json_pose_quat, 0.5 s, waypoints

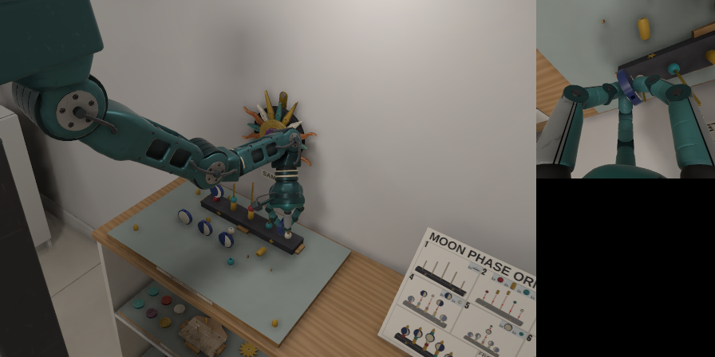R 550 -184 139, 12 -3 -99, 83 55 8, 8, tips 0 -9 149, 17 10 153, -7 4 149. Base. Camera -302 -552 952, 72 37 -58, 50 -86 8
{"arm": {"position": [0.550, -0.184, 0.139], "rotation": [0.060, 0.474, 0.879, 0.016], "gripper": 0.008, "thumb": [0.000, -0.009, 0.149], "index": [0.017, 0.010, 0.153], "middle": [-0.007, 0.004, 0.149]}, "base": [0.000, 0.000, 0.000]}

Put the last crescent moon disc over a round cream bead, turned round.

{"arm": {"position": [0.577, -0.181, 0.162], "rotation": [0.031, 0.157, 0.987, -0.004], "gripper": 0.000, "thumb": [0.000, -0.005, 0.147], "index": [-0.001, -0.001, 0.144], "middle": [-0.001, 0.001, 0.145]}}
